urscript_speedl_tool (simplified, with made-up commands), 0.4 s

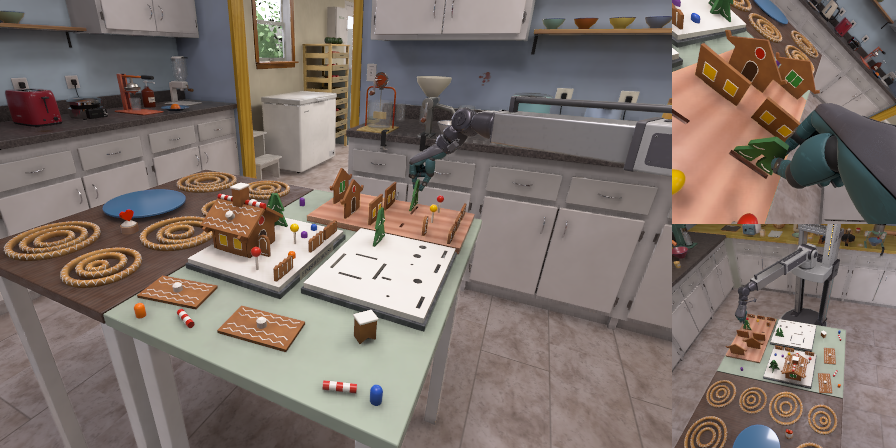R 264 376 1121, 0 100 0, -89 1 45, 0, tips 16 44 123, 16 61 122, 6 37 81, -8 28 67, -17 30 58. Base. Camera 452, 1 41 91, 100 -1 0

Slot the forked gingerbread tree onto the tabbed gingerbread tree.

speedl(in_tool([0.118, 0.001, -0.112, 0.00, 0.00, 0.66]), a=5)
rq_move(255)
set_thumb([0.000, 0.000, 0.000])
set_index([0.000, 0.000, 0.000])
set_middle([0.000, 0.001, -0.003])
set_ring([0.000, 0.000, 0.000])
set_little([0.002, 0.000, -0.002])
set_base([0.000, 0.000, 0.000])
